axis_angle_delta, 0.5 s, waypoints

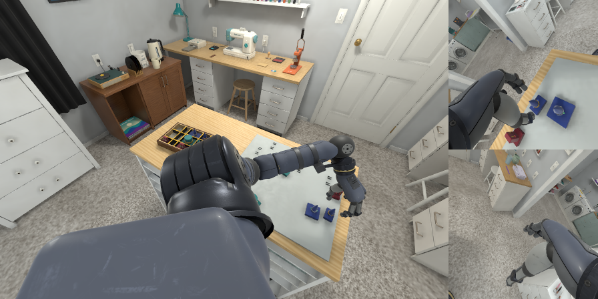R 497 -114 1292, 0 0 -100, 100 0 0, 96, tips 15 -12 123, 21 106 124, 4 106 125, -13 107 122, -28 104 102. L 515 293 949, 0 0 -100, -29 96 0, 49, tips 14 -15 124, 24 -78 125, 7 -79 125, -10 -40 66, -21 -39 60. Base. Head 79 46. Camera 67 78 1541, 13 68 -72, 98 -19 0

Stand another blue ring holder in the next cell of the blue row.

right position: -0.1 0.1 0.1
left position: 0.1 -0.1 -0.3; rotation: -0.26 -0.96 -0.05 0.5; gripper: 4.9; thumb: 0.0 0.0 0.0; index: 0.0 0.0 0.0; middle: 0.0 0.0 0.0; ring: 0.0 0.0 0.0; little: 0.0 0.0 0.0
base: 0.0 0.0 0.0
head: -0.1 0.0
